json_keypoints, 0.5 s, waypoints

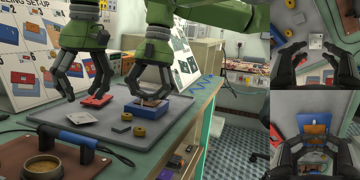R 451 9 37, 0 20 -98, -100 -1 0, 8, tips 18 -13 131, 18 12 131, -18 7 130, -18 -7 130. L 551 143 68, 0 0 -100, 52 85 0, 45, tips 18 31 146, 18 -30 146, -18 -30 146, -18 30 146. Base. Camera 231 619 222, 37 -90 -24, -91 -40 8
{"right": {"points": [450.7, -14.6, 154.2, 464.9, 9.1, 36.6, 436.8, 8.9, 36.5], "thumb": [18.4, -12.6, 130.9], "index": [18.4, 11.5, 130.5], "middle": [-18.4, 6.6, 129.7], "ring": [-18.4, -6.6, 129.8]}, "left": {"points": [551.1, 143.4, 187.6, 567.7, 170.9, 67.5, 533.6, 115.3, 67.7], "thumb": [18.4, 30.9, 146.5], "index": [18.4, -30.4, 146.4], "middle": [-18.4, -30.4, 146.4], "ring": [-18.4, 30.4, 146.4]}, "base": [0.0, 0.0, 0.000]}

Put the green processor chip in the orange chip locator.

{"right": {"points": [450.2, -14.9, 151.3, 460.5, 8.9, 33.7, 440.5, 8.7, 33.6], "thumb": [18.4, -10.3, 129.6], "index": [18.4, 7.8, 128.2], "middle": [-18.4, 5.2, 128.8], "ring": [-18.4, -5.2, 128.8]}, "left": {"points": [551.1, 143.4, 187.6, 567.8, 171.0, 67.5, 533.6, 115.2, 67.7], "thumb": [18.4, 30.7, 146.5], "index": [18.4, -30.2, 146.5], "middle": [-18.4, -30.2, 146.5], "ring": [-18.4, 30.2, 146.5]}}
